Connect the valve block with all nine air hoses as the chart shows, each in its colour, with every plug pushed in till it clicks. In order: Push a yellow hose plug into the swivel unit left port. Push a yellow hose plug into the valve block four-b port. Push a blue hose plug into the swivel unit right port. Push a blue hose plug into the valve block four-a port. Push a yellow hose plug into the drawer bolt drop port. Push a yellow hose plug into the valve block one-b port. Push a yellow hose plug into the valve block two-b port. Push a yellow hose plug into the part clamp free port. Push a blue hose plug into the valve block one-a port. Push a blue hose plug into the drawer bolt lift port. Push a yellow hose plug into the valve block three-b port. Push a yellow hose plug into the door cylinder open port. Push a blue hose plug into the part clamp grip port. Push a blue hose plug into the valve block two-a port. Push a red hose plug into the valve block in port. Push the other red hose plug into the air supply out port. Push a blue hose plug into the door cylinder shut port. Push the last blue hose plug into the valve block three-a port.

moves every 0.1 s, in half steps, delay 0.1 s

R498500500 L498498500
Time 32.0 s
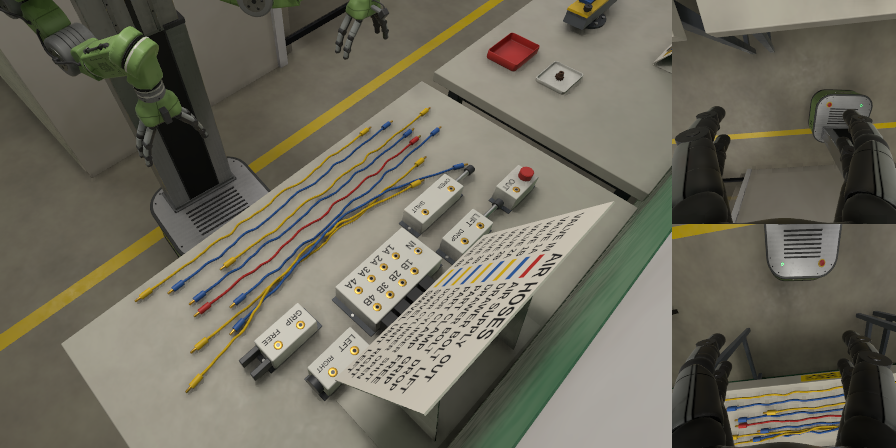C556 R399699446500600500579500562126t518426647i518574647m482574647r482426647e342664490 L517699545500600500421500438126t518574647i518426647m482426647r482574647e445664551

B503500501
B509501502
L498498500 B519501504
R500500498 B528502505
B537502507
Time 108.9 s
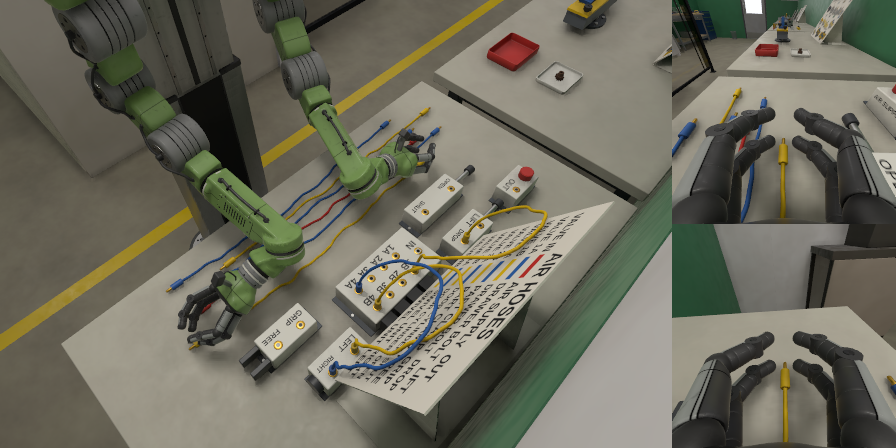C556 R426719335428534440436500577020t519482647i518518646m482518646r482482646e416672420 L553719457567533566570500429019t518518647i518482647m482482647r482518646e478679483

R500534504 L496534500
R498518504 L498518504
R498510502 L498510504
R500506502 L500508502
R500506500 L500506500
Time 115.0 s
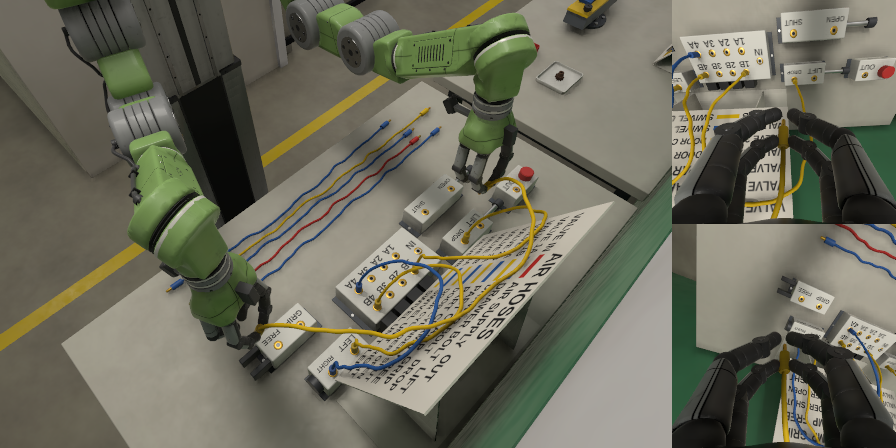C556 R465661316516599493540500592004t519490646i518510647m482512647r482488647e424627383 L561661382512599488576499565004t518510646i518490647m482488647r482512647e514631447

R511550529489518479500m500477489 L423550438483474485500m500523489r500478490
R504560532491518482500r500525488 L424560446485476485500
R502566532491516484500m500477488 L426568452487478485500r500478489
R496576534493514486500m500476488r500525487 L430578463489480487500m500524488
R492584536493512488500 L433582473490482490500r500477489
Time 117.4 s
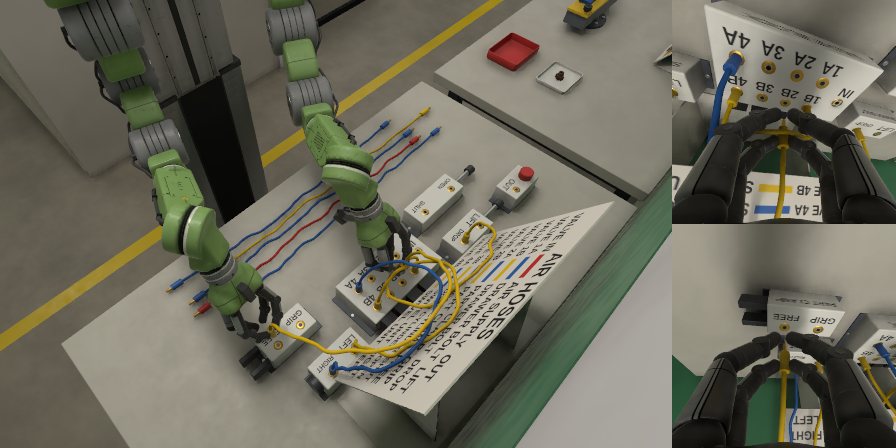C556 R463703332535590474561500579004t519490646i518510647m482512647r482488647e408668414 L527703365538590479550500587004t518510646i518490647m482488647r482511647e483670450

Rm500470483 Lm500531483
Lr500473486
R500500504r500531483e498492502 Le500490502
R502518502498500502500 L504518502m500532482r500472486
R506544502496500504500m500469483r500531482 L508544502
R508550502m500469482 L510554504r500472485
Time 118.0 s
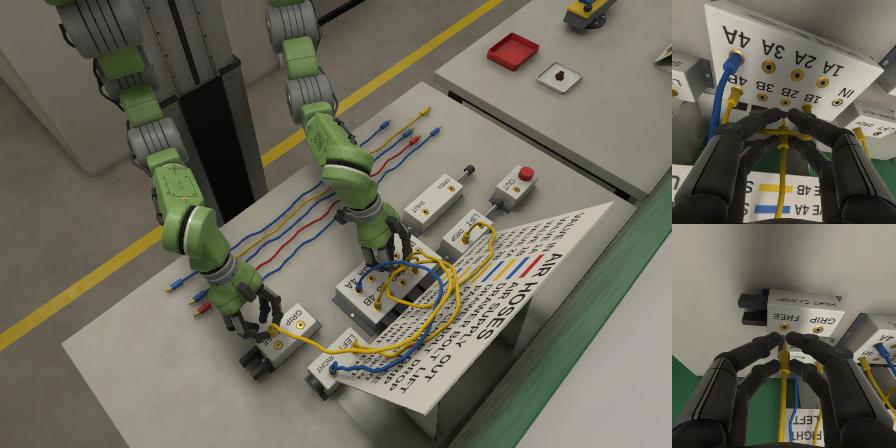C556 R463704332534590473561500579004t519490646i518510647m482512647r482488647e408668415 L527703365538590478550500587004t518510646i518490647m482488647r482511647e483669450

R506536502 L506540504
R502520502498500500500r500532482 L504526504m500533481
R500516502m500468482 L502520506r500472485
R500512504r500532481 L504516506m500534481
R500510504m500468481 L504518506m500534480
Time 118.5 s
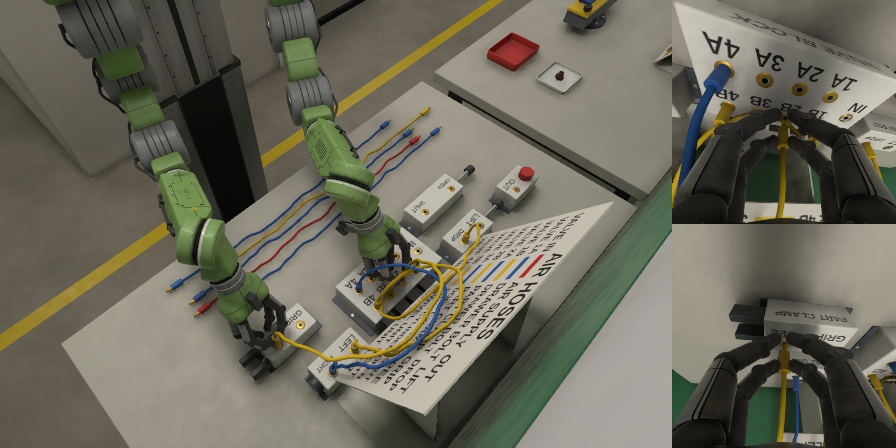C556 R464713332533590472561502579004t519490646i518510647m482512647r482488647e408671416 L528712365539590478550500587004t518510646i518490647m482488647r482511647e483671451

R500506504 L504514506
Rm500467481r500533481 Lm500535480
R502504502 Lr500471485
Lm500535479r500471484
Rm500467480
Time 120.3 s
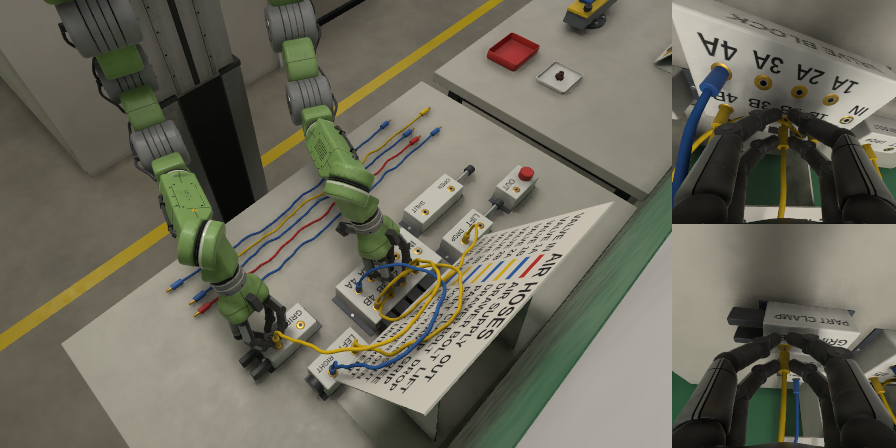C556 R464714332533590472561503579004t519490646i518510647m482512647r482488647e407672416 L528713365539590478550500587004t518510646i518490647m482488647r482511647e483671451

L504434496
L500424496
L498430498r500468482
L498442500
L498458502
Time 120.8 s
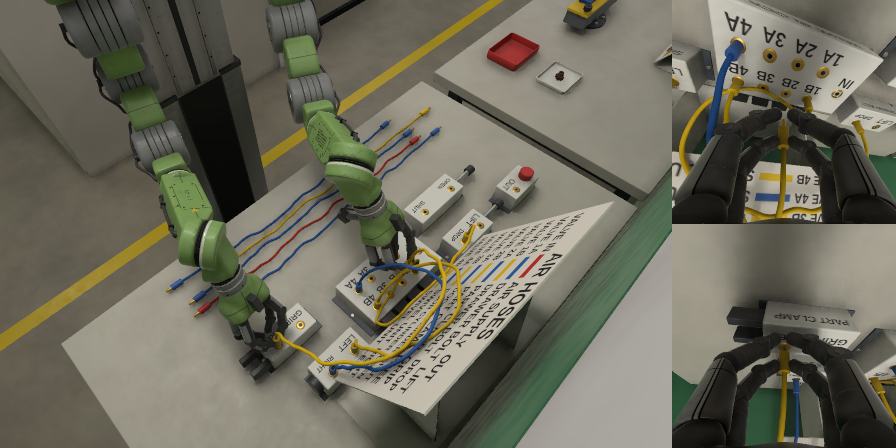C556 R464714332533590472561503579004t519490646i518510647m482512647r482488647e407672416 L529698364539590478549500587004t518510646i518490647m482488647r482512647e484666448

R500502502 L498474504
L500484504r500468481
hold
Lr500467481
hold
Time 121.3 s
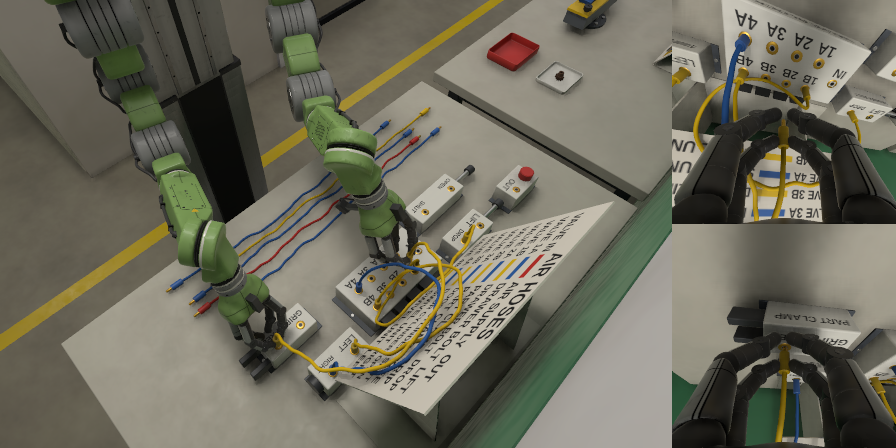C556 R464714332533590472561503579004t519490646i518510647m482512647r482489647e407671416 L529691364539590479549500587004t518510646i518490647m482488647r482512647e484664446

hold
Lm500536477r500467480
Rm500465478
hold
L492502508r500466480
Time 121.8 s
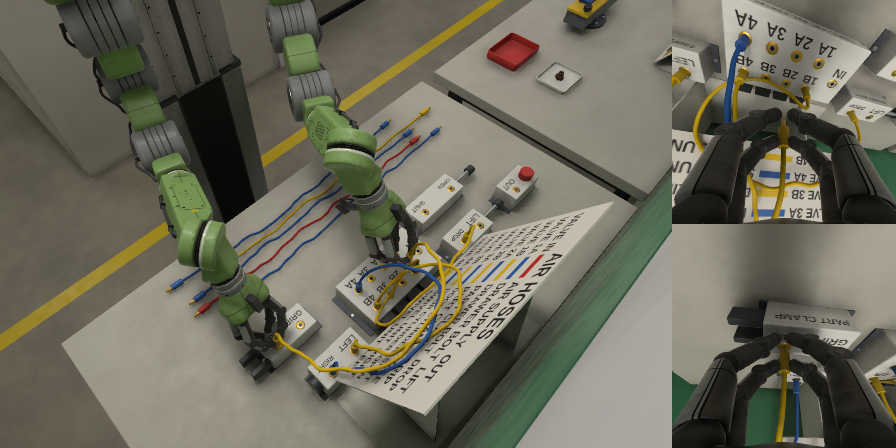C556 R464714332533590472561502579004t519490646i518510647m482512647r482489647e407671416 L529691364539590479549499587004t518510646i518490647m482488647r482512647e484664446

L481506513r500466479
L471518521
L467530522
L473546523502500500500
L483554515
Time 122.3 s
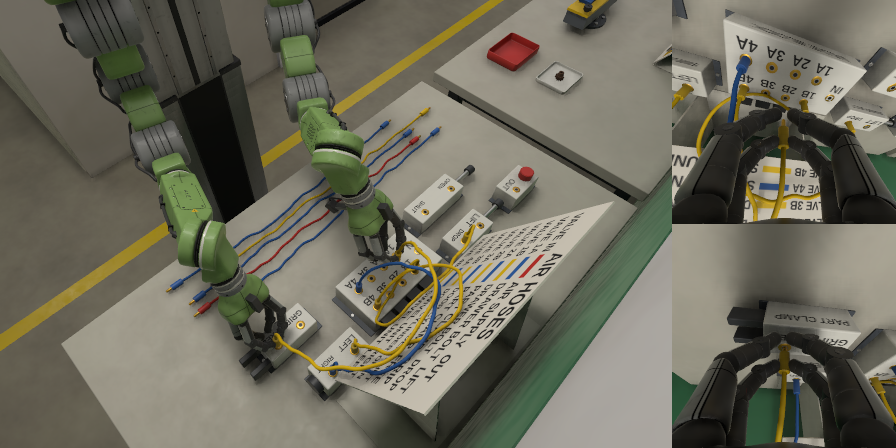C556 R464714332533590472561502579004t519490646i518510647m482512647r482488647e407671416 L523696368539590479549500587004t518510646i518490647m482488647r482511647e482668450

L494560510
L504560504r500465478
L508550500
L510536496
L516518493500502500500
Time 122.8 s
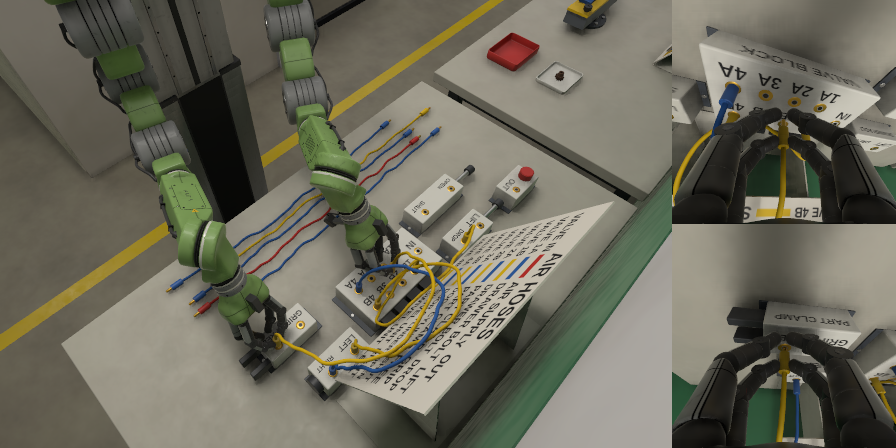C556 R464714331533590472561502579004t519490646i518510647m482512647r482488647e407672416 L523710368539590480549499587004t518510646i518490647m482488647r482511647e480673454

L522506491
L525498489r500465477
L525500489
Rr500535478 L525498489
L520498491
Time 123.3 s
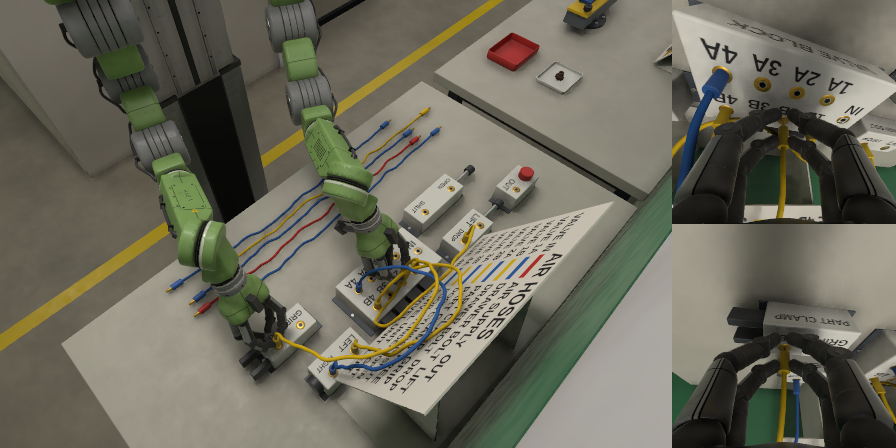C556 R464714332533590472561502579004t519490646i518510647m482512647r482488647e407672416 L528712365539590480550498587004t518510646i518490647m482488647r482511647e483671451

L514498495
L508498498
L500498504
L492498508
L490496510r500465478
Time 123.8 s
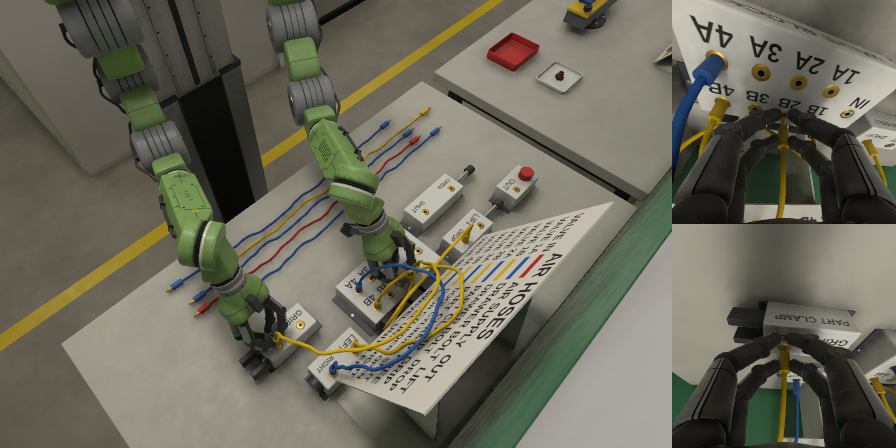C556 R464714332533590472561502579004t519490646i518510647m482512647r482489647e407672416 L530712364539590480550498587004t518510646i518490647m482488647r482511647e484670450

L490496510
hold
hold
L500500502
hold
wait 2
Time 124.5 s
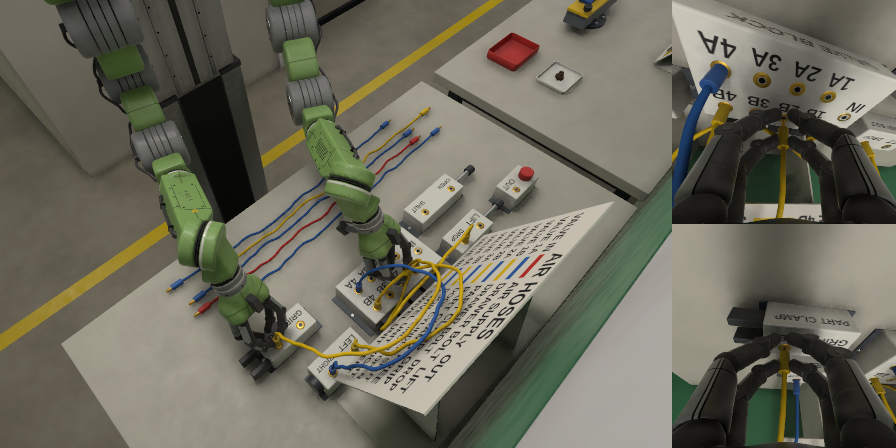C556 R464714332533590472561502579004t519490646i518510647m482512647r482489647e407672416 L529712365539590479550498587004t518510646i518490647m482488647r482511647e483671451

L500504504
L500510504498500502500
L500514504
L502510502
L500506502
hold
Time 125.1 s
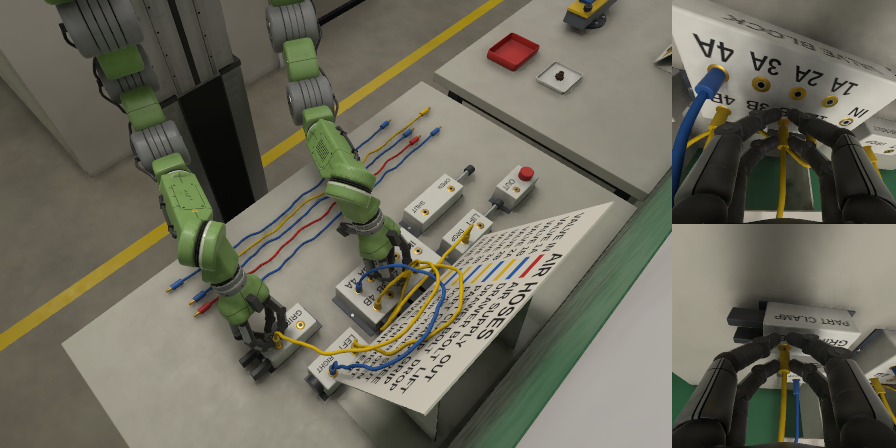C556 R464714332533590472561502579004t519490646i518510647m482512647r482489647e407672416 L529714365538590479550499587004t518510646i518490647m482488647r482511647e483672452

L500504504
hold
R500500502500500502500 L500504502502500502500
R502500502507500512500 L502502502507500512500
R502498500517500523500 L502500502513500525500
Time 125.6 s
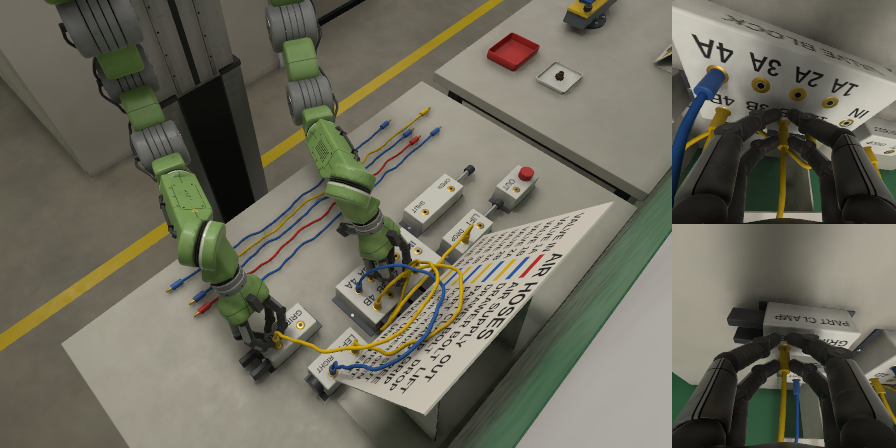C556 R464714332533590472561503579004t519490646i518510647m482512647r482489647e407671416 L529714365538590479550499587004t518510646i518490647m482488647r482511647e483671451

R504496498523502529500 L504498500516498533500
R504498500521502527500 L504500500519500531500
R502508502513500519500r500535479 L500508502513500521500
R498518504506500508500 L496520506
R496528506 L494530508
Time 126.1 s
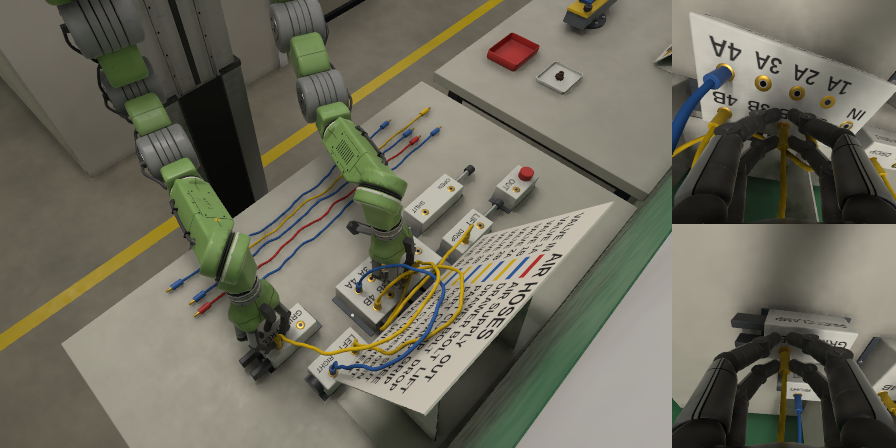C556 R465714331515598485561503579004t519490646i518510647m482512646r482489646e415664406 L529714365518598490549499587004t518510646i518490647m482488647r482511646e491661443

R496536506m500465479 L494536508
R500530502 L498530504m500535478
R500524502 L500524504
R500514502 L500514504m500535479
R500506502t500496500i500504501m500469481r500532480 L502506502t500504500i500496500m500531480r500469480
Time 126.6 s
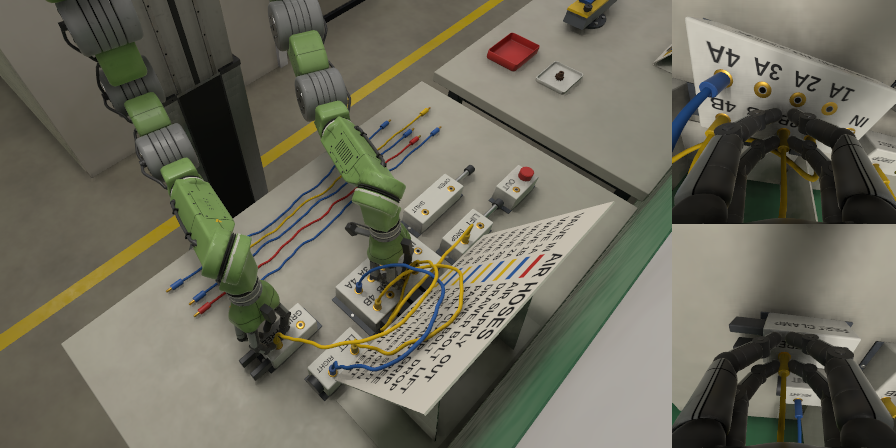C556 R464716332515598485561503579003t519490646i518509646m482511646r482488646e415665406 L528716365519598490549500587004t518510646i518490647m482489646r482511646e490661443

R500506502t500491500i500511500m500475483r500526482 L502506502t500509500i500490500m500526483r500475483
R500506502t500491500i500510500m500477484r500524483 Li500491500m500524483r500476483
Rm500478485r500523484 Lm500522485r500478485
Ri500507501m500479487r500521486 Li500495501m500521487r500479487
Rt500497501i500507502m500480489r500520488 Lt500502501i500495501m500520489r500480489
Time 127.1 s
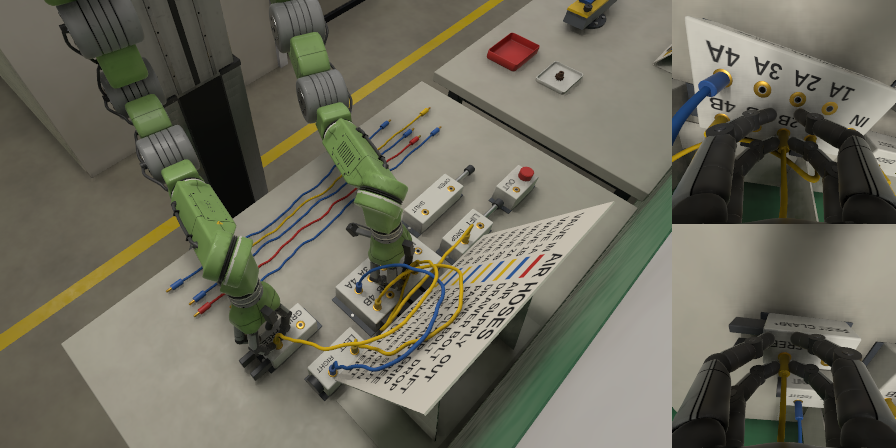C556 R464716332514598486561503579017t519483646i518515645m482512644r482488644e416665406 L528716365517598491549499587018t518518646i518484646m482488643r482512643e491661443

Ri500508502m500482490r500519489 Li500494501m500519490r500481490
Ri500508503m500483491r500518491 Lt500503501i500494502m500518491r500483491
Rt500497501i500508503m500484492r500517492 Li500494502m500517492r500484492
Rt500496501i500508503m500485493r500516493 Lm500516493r500485493
Ri500508503m500487494r500515494 Lt500503501m500514494r500487494
Ri500509503m500488495r500513494 Li500494502m500513495r500488495
Rm500489496r500512495 Lt500503501m500512495r500489496
Ri500509503m500491497r500511496 Li500494502m500511496r500491497
Ri500509503m500492497r500510496 Lt500502501m500510497r500492498
Rt499500501m500493498r500508498 Li500495502m500508498r500493498
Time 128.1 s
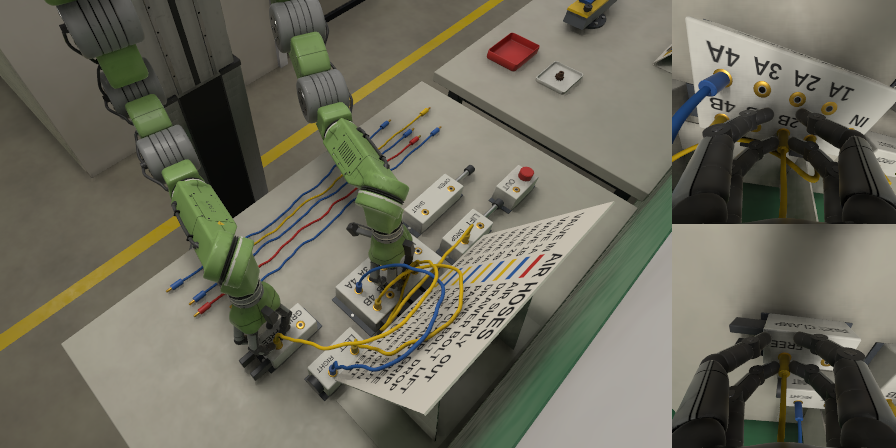C556 R464716332513598486561503579024t519479647i518519646m482513644r482488644e416664405 L528716365517598491549499587024t518520647i518480646m482487644r482512644e491661443

Rt500501500i500509503m500494498r500507498 Lm500507498r500494499
Rt500502500m500495499r500506499 Lm500506499r500496499
Rt500502499i500509503m500496499r500505498 Lm500505499r500497499
R500502504m500497500r500503499 L500502502t501500500i500496502m500504500r500498500
R500494504m500498500r500502499 L500492504t500499500m500502500r500499500
R498484504m500499500r500501500 L498480506m500501500r500501501
R494470508500498500500m500501500r500499500 L493466512502504500500i500499500m500500499r500502500
R487458511500496502500i500498499m500502500r500499500 L491458520506510502500i500503499m500500499r500503501
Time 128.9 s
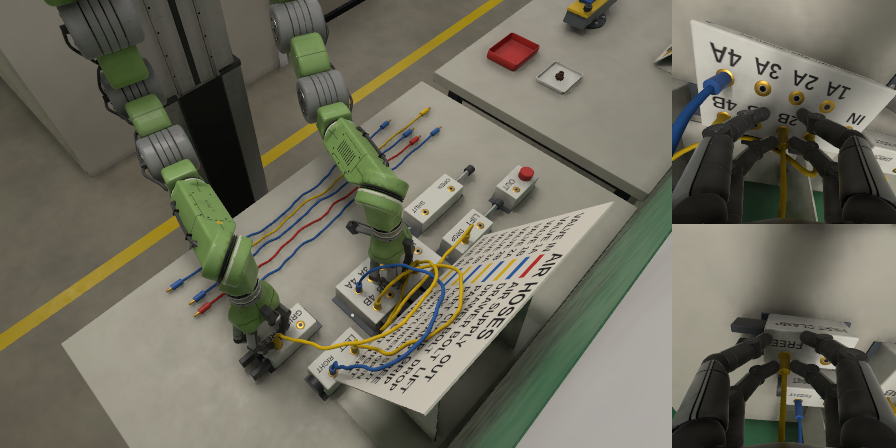C556 R464714332513598487561502579030t518481646i518527649m482514645r482487645e416664406 L528714366517598491550499587028t518520647i518476648m482486646r482513645e491661443

R483460513501490512500i500493498m500502500r500497500 L491462526514520505500t500499499i500504498m500498500r500504501
R483468513503484520500m500504501r500495501 L495472528522528505500m500495501r500505501
R483476511503480524500m500504501r500495501 L497480526526530505500m500495502
R479480511503480526500i500497499m500504501r500496501 L497484528528530503500m500496501
R477482515503478526500 L494484534528530501500
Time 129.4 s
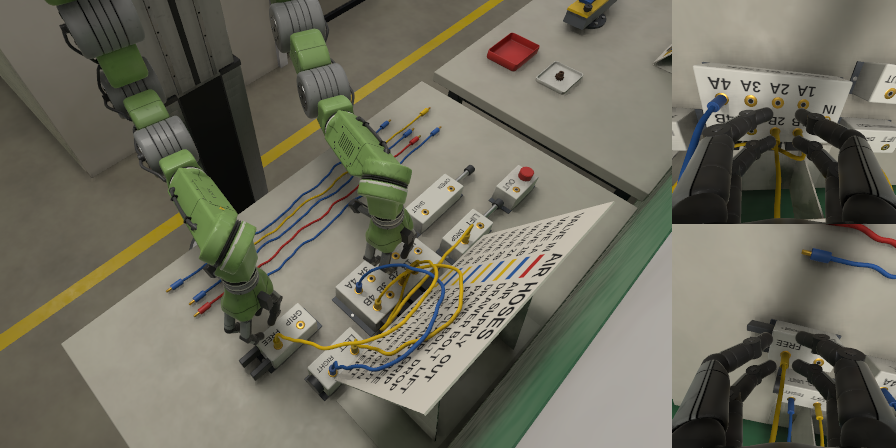C556 R459706335502599489550509586024t518481646i518521647m482518646r482482646e417659405 L526707372513599504566489574023t518519646i518480647m482482646r482519646e491656442

R473480519503478526500m500501500 L492482540526530501500t500499500i500502500m500500501r500499500
R469480521503480526500t500504499i500493498m500494498r500505499 L494482548526530501500t500497499i500506498m500506498r500494498
R467482522501480526500t500501500i500498500m500499500r500501500 L493484554528530499500t500499500i500502500m500501500r500499500
R465486524501480528500t500504499i500493498m500494498r500506498 L493488562528530497500t500496499i500506498m500507498r500494498
R461488526501480528500t500499501i500502501m500502501r500499501e499496516 L495488568528530497500t500501501i500498501m500498501r500502501e492494510
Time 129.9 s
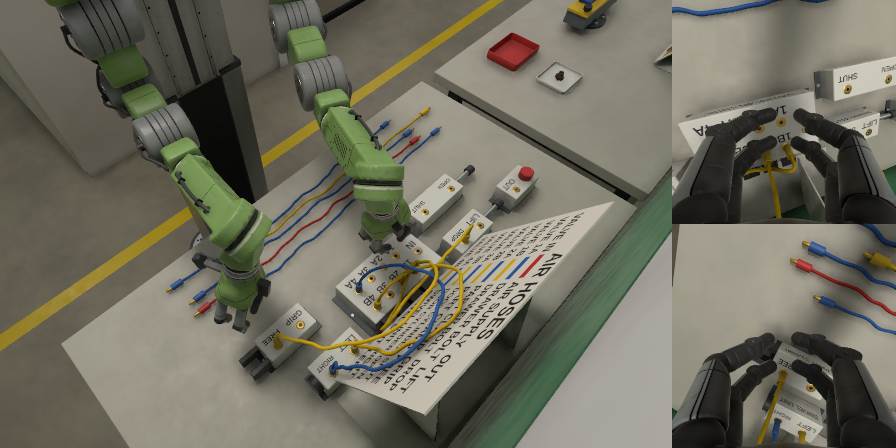C556 R451702339481598489530516594018t518483646i518516646m482516646r482483646e418652407 L525703383516596523583474549018t518517646i518484646m482484646r482516646e490651441

R459490528501480528500 L494490578528530497500
R457492528501480526500 L496490586528530495500t500502501m500496501
R453494530499480526500 L495494598528530495500
R450494532499480528500e485520531 L497492606528530495500
R448496534499480528500 L499496612528528497500
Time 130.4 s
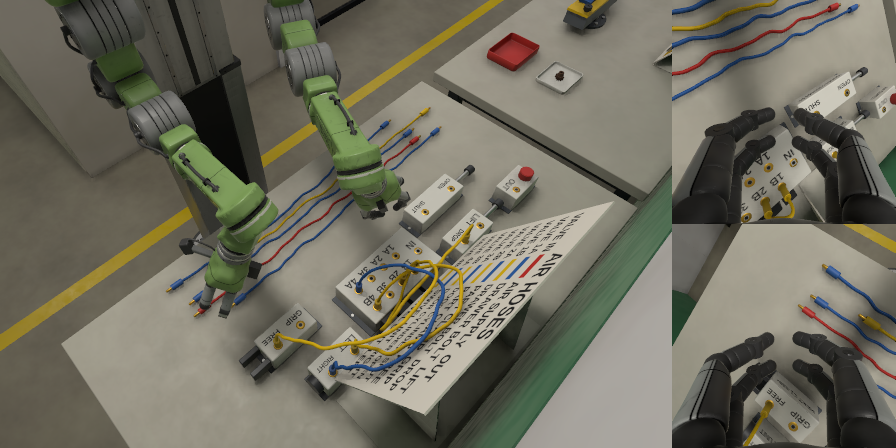C556 R440700345461591484509521597020t518482647i518518647m482518646r482483647e415651414 L525700404528588538591464518019t518518647i518482646m482482647r482518646e484651452

R448500534499480528500e478528533 L503498616528526497500
R446502534501480528500 L505500616528524497500
R448504534501480528500e472528537 L505502616528522497500e476508583
R448504532499480526500e470532537 L507504616526522499500e476524583
R448508532499482526500e468532539 L507504616526520499500e476536585
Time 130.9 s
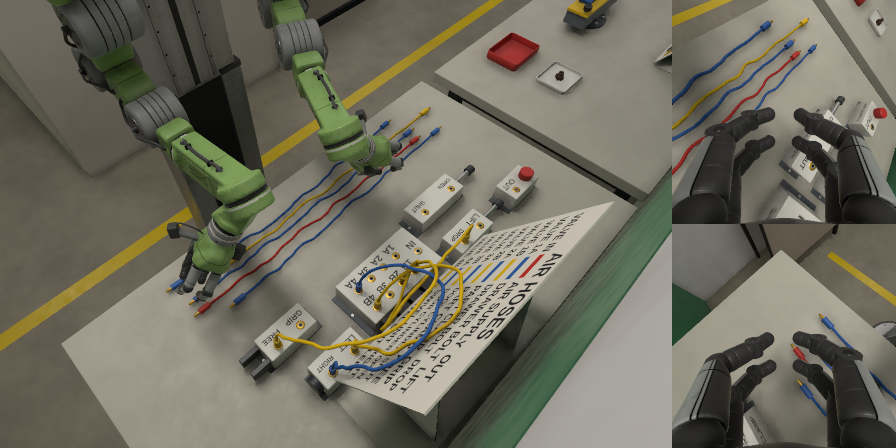C556 R426700353445580475486520597020t518482647i518518647m482518646r482483647e409657424 L526700433539578548591461488020t518518647i518482646m482482647r482518646e478651474

R451506530499482528500e466526538 L509502617526518499500
R451510530499480528500e466524536 L509506617526518501500
R455514528499480528500e464526536 L511512617528518501500
R457516526499480526500e462528536 L511512617530518501500
R461516524499480526500e462526532 L511514615532520502500
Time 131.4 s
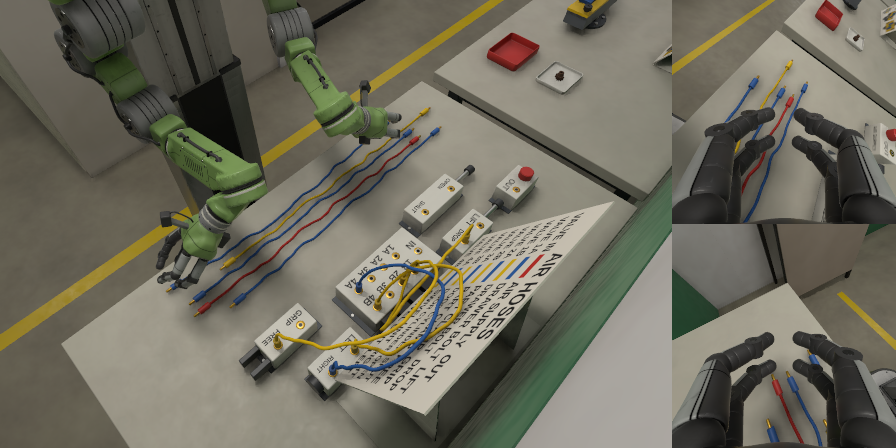C556 R413702360433565463464516592020t518482647i518518647m482518646r482483647e399664434 L529701462548567556588467465020t518518647i518482646m482482647r482518646e471659496

R465516522499480526500 L513514615534520504500
R469518521497480528500 L513518609536520502500
R473520517495480526500 L511520599536518502500
R479526515495480526500 L508526582538518502500
R485526513495480524500 L507528564538516502500
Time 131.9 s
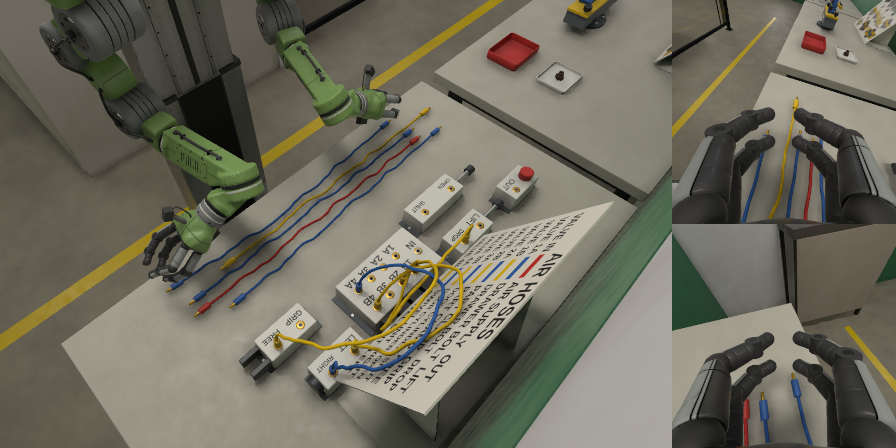C556 R405706365428548449446507584020t518482647i518518647m482518646r482483647e390669442 L532705489556551565580484443020t518518647i518482646m482482647r482518646e463663515

R492522510497482520500 L506526542532512500500
R496518506497486516500 L503522524526510499500
R498514502497490512500 L502516510518506499500
R498510502498494508500 L500510504512504501500
R500504500498496504500 L500506500
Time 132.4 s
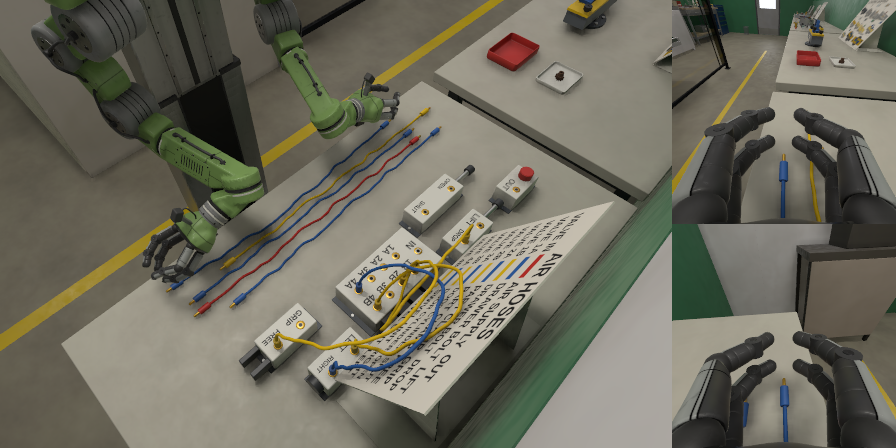C556 R404711366429536439435500576020t518482647i518518647m482518646r482483647e385671444 L533710497562536570575499434020t518518647i518482647m482482647r482518646e461665519

R500502500 L500504500502500500500
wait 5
R498500500
hold
hold
R500500500
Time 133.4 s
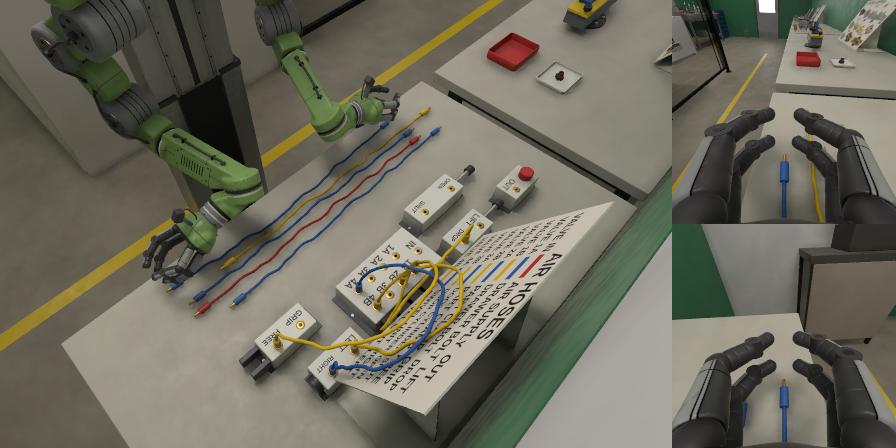C556 R404711366430534438434500575020t518482647i518518647m482518646r482483647e384671444 L533711497562534570575500434020t518518647i518482647m482482647r482518646e461666518

hold
R502504502 L498502498
R514520509e500500498 L493518488e506518494
R523538517 L487540479
R523552515 L487556479
R516556509 L493558488500502500500
R506548504 L496550494
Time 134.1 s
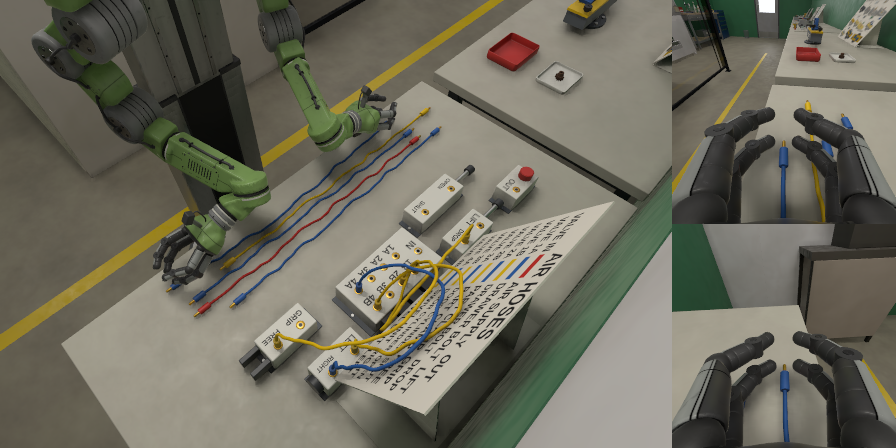C556 R407718368430534438434500575020t518482647i518518647m482518646r482483647e387673442 L531718494563534570575500434020t518518647i518482647m482482647r482518646e463670516

R500534502 L498536500
R498520502 L498520500
R498512502 L498512502
R500508502 L500508500500500500500
R500506500 L500506502
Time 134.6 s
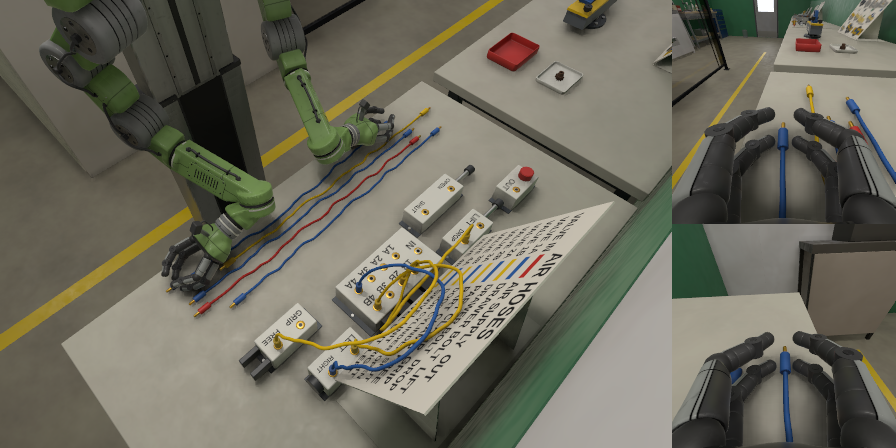C556 R408726369429534438434500575020t518482647i518518647m482518646r482483647e389676441 L531726493563534570574500433020t518518647i518482647m482482647r482518646e464674514

hold
Rr500499500
Rt500504500i500497500m500498500r500502500 Lt500497500i500503500m500502500r500498500
Rt500506500i500495500m500495500r500505500 Lt500495500i500505500m500505500r500495500
Ri500495500 Lt500495500
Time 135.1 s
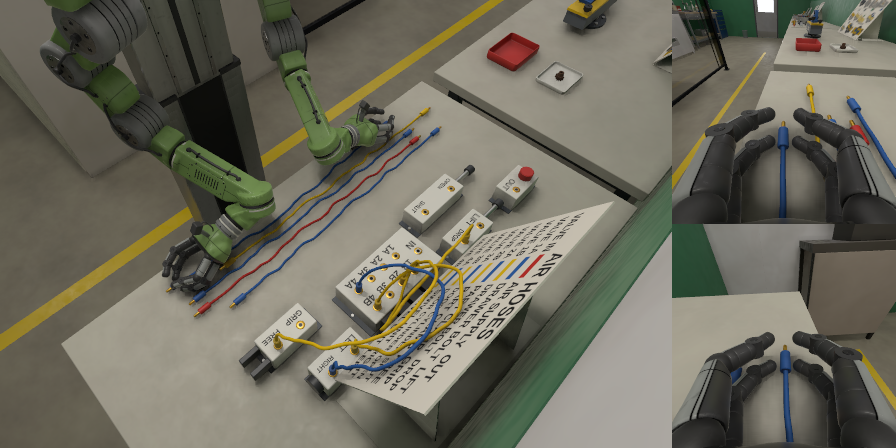C556 R408726369430534438434500575017t518484647i518517647m482518646r482483647e389676440 L531727493563534570574500433017t518517647i518483647m482482646r482518647e464674513

Rt500506500i500495500r500505500 Lt500495500i500505500m500505500r500495500
Rt500506500i500495500m500494500r500505500 L500502500t500495500i500505500m500506500r500495500
Rt500506500i500495500m500494500r500505500 Lt500495500i500505500m500506500r500495500
Rt500506500i500495500m500494500r500506500 Lt500495500i500505500m500503500r500499500
Ri500495500m500498499r500501500 Lt500495500i500505500m500502499
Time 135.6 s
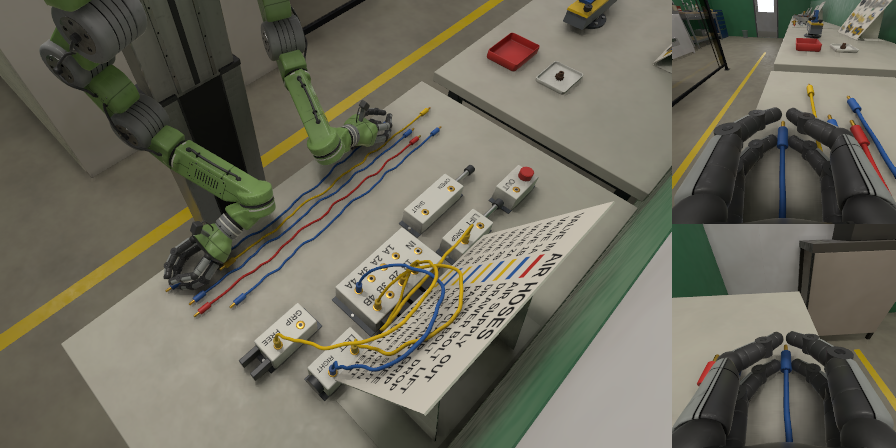C556 R408726369430534438434500575000t518493647i518510647m482516648r482488647e389676440 L531727493563534570574500433002t518509647i518490647m482485648r482513647e464674513

Ri500495500r500500499 Lt500502500i500499500m500505499r500497499
Rt500500499i500497500m500497499r500500499 Lm500506498
Rt500497499i500500499m500495499r500501499 Lm500508498r500496499
Rt500496499i500502499m500494499 Lr500496499
Rm500493499 Lm500509498r500495499
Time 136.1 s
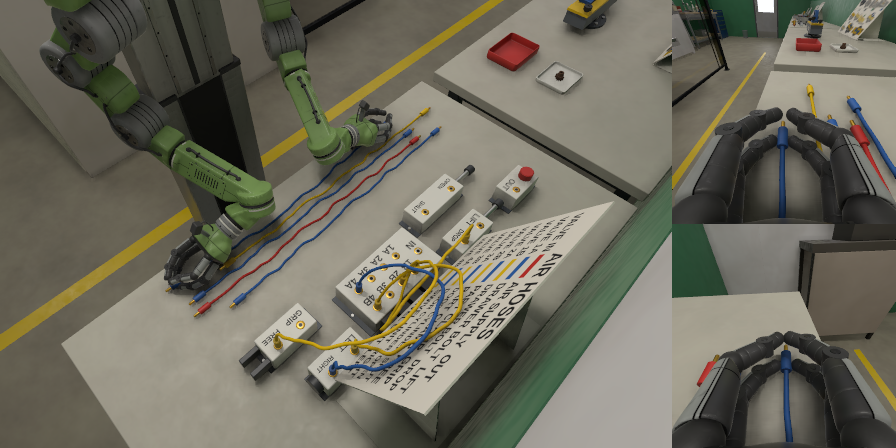C556 R408726369430534438434500575000t518492647i518507647m482516648r482488647e389676440 L531727493563534570574500433003t518510647i518490647m482485648r482512647e464674513

Rm500492499r500502500 Lm500510497
Rm500492498r500503499 Lm500510497r500494498
Rm500491498 Lm500511497
Rm500490497r500504499 Lm500511496r500493498
Rm500489497r500505499 Lm500512496r500493497
Lm500512495r500492497
Rm500489496r500506498 Lm500513495
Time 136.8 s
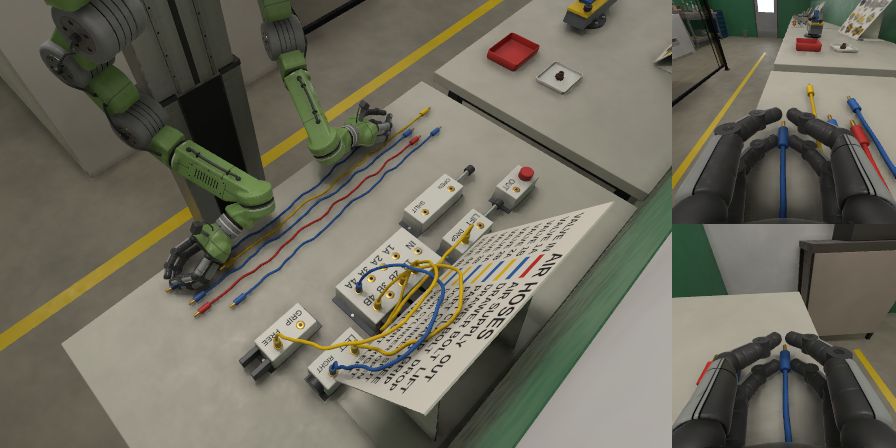C556 R408726369430534438434500575003t518490647i518509647m482514648r482488648e389676440 L531727493563534570574500433004t518510647i518490647m482487648r482512648e464674513

Rm500488496 Lm500514495r500491497
R506496494m500487495 L506494492m500514495
R515484489r500507497 L515482481m500514494r500491496
R531460475504504494500m500487495 L532460461496496504500m500514494r500490496
R544440466511510486500r500509496 L545440444490490508500m500514494r500489495
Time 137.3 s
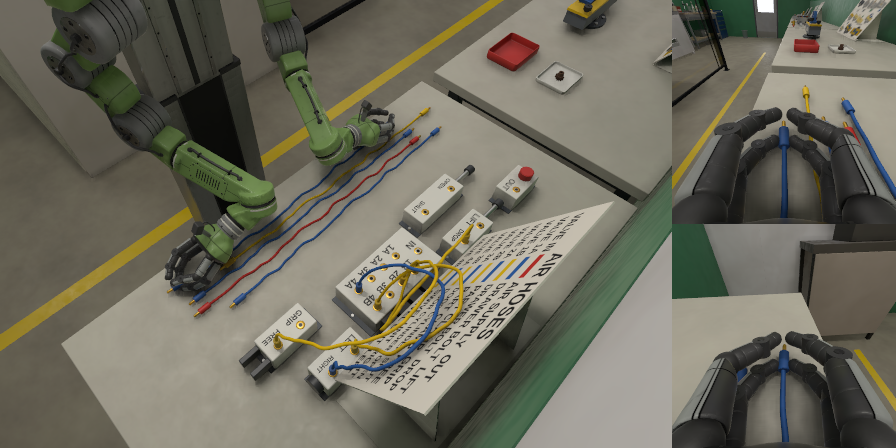C556 R410724367430535438434500575003t518490647i518509647m482512648r482486648e390676440 L533724491563534570574500433004t518510647i518490647m482488647r482513648e465674512

R552426458517516479500r500510496 L555428435483484511500m500514494r500488495
R554424457519518475500m500488495r500511496 L559424433481482515500r500487495
R552424454519520473500r500512496 L561424435479480515500
R548426452519520471500m500487494r500513495 L561424437477480515500m500515493r500486495
R546426450519520471500 L561426439475480513500r500485494
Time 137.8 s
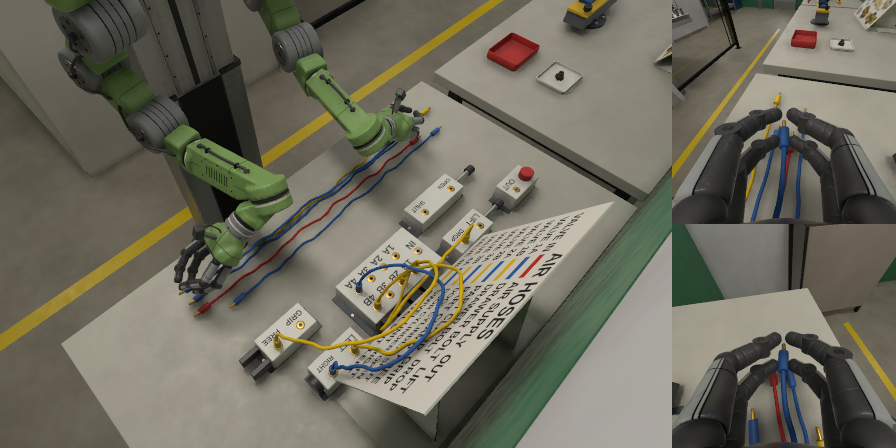C556 R423707357431557456446500584003t518490647i518510647m482511647r482486648e403670432 L547707474547551572584500445004t518510647i518490647m482488647r482513647e474668495

R544426452517520469500r500514495 L561426441475480513500
R544428454515520469500m500487494r500515494e553448432 L561428441475480511500m500515493r500484494
R544430454513522469500 L561428441473480511500m500516493
R546434452511522469500r500516494 L561430443473480511500r500483493
R544434454511522469500 L561430445474480509500r500482493
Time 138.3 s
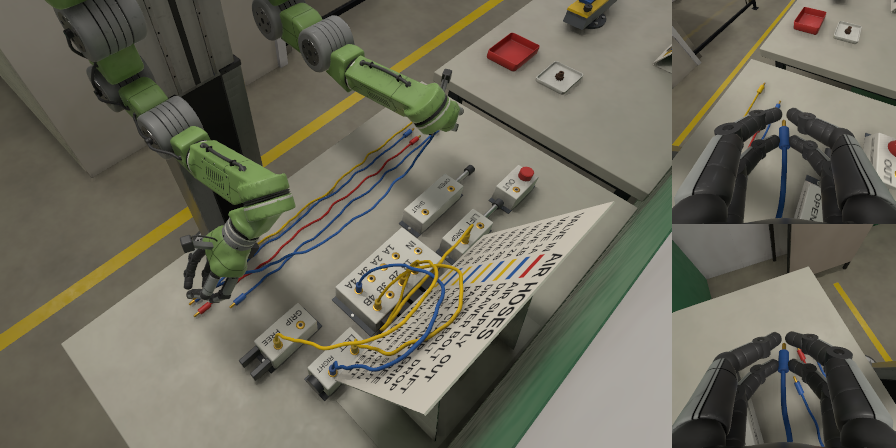C556 R435690344443579477463500593003t518490647i518510647m482511647r482486647e417656415 L562689458527570566592500462004t518510647i518490647m482489647r482513647e492653476

R544434456510520466500m500486493r500517493 L559432445472480507500
R542436458510520466500m500485493r500517493 L555434445470480507500m500517492r500481492
R542438460508522466500r500518493 L555436447470478507500r500481492
R542442462506524466500m500484493 L555438447470478505500r500480492
R542446462504524466500r500518492 L553444446468478502500
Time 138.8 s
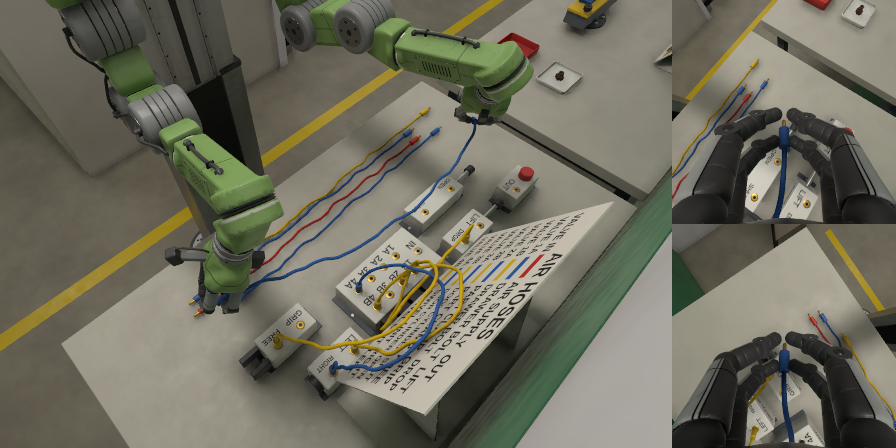C556 R448674333465593494481500598003t518490647i518510647m482512647r482488647e425635399 L577674443509585551598501480004t518510647i518490647m482489647r482513647e512632464

R544448464504524466500r500518492 L548448448468478500500r500480491
R549452472502524466500m500483492r500519492 L544452448468476500500m500518491r500479491
R555458483500524468500 L541456448466476498500m500519491
R564464495498524468500m500482492r500520491 L537460448466476496500r500479490
R572470507498524468500e509506488 L531468447466476496500e538486492
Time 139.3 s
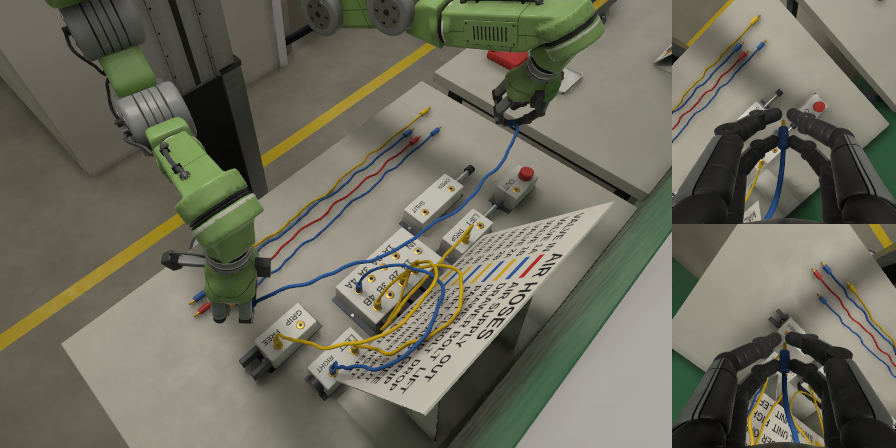C556 R461662325492600501503500600003t518490647i518509647m482512647r482488647e427625388 L589661428499596528600500501004t518510647i518490647m482488647r482512647e528617458

R581478522496526468500 L525476447466474496500m500520490r500479490
R588484534495526470500m500481492r500520491e512524501 L517484447466474494500m500521490e520506497
R594492546495524474500m500481491r500521490 L508492448468474492500r500478490
R594500554493524476500m500480491e527544527 L502500452468476491500m500522490e504522498
R591510562493522478500 L496510456470478491500r500478489
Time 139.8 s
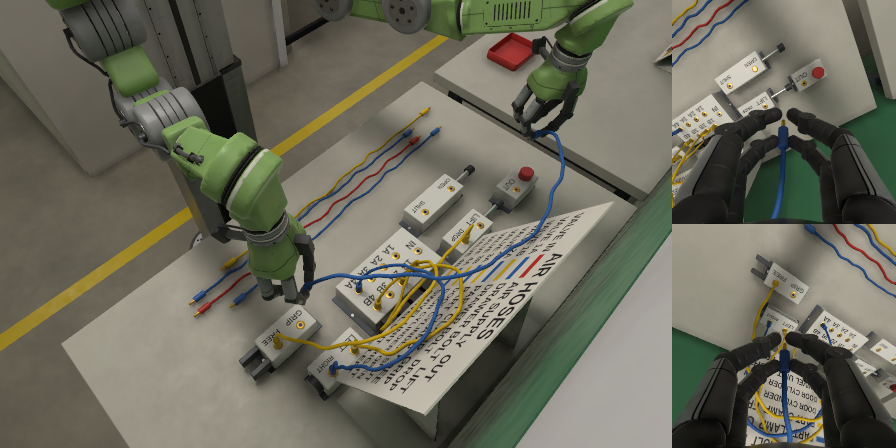C556 R485658332516599496525500597003t518490647i518509647m482512647r482488647e431629390 L594657413499600501597500523004t518510647i518490647m482488647r482512647e535616456

R589514566493522478500r500522490 L490518461472478491500m500522489
R585522570495520480500m500479491 L486526467476480491500m500523489r500477489
R581530574495518484500m500479490r500522489 L481532471478480491500
R575538576495518486500m500478490 L477540475480482491500
R570542577495518488500r500523489 L475546479480484491500m500524488r500477488
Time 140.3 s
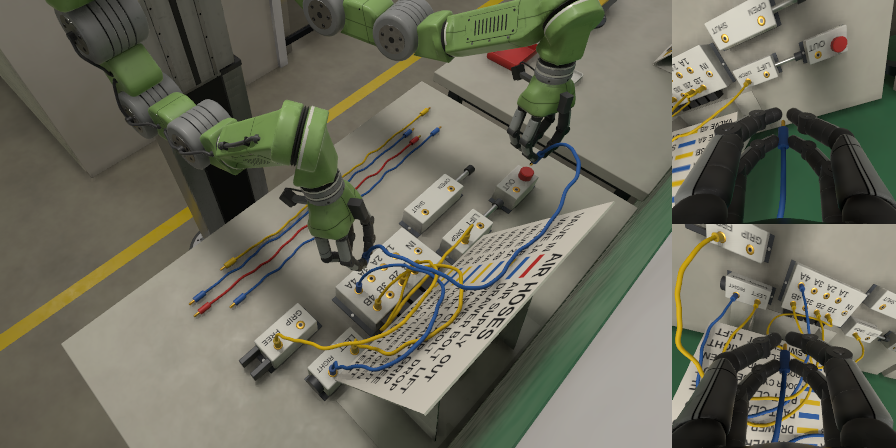C556 R508663349530594486542500591003t518490647i518510647m482512647r482488647e438644399 L592663403509598481591500541004t518510647i518490647m482488647r482512647e531631458

R562550577494516490500m500477489 L473552487482484491500
R556556577496516490500e506542552 L468558491484484491500m500525488r500476488
R546568576496514492500r500523488 L466568496486486491500
R539574574496514494500m500476489r500524488 L464576500486488491500
R527582569496512494500m500476488 L464584506488488493500m500526487r500476487
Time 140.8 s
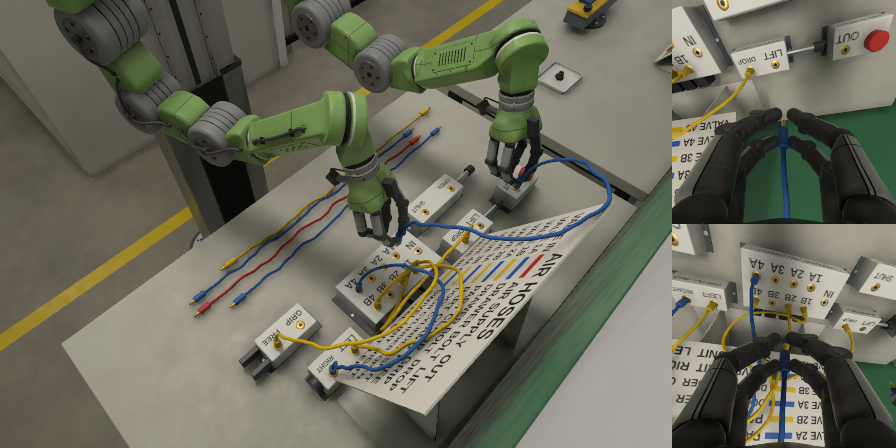C556 R523678368534591477554500584003t518490647i518510647m482512647r482488647e442657412 L586678400519593469585500553004t518510647i518490647m482488647r482512647e522654461

R515590565498510494500 L463592510490488494500
R504586552500508496500m500475488 L467586514494492496500r500475487
R496572538r500525488 L473572515496496496500m500527486
R493550524500502498500 L481550511498498498500
R489536514m500474487r500525487 L486534509
